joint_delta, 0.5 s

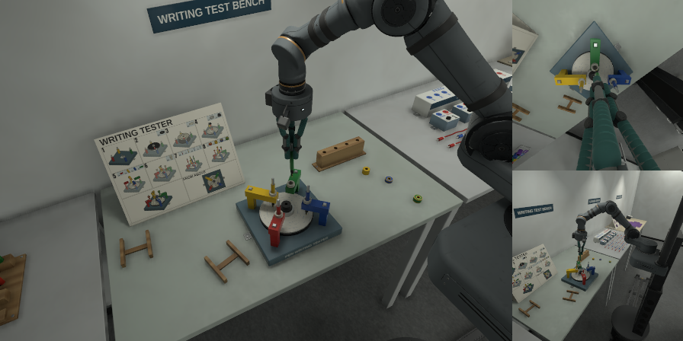R joints 7 -39 41 85 -18 64 16, 575 207 236, 0 0 -100, -1 -100 0, 11. Torso joints 866. Base. Camera -19 559 786, 70 -28 -66, -43 -90 -7

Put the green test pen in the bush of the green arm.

R502494510507507478511497 B500500500
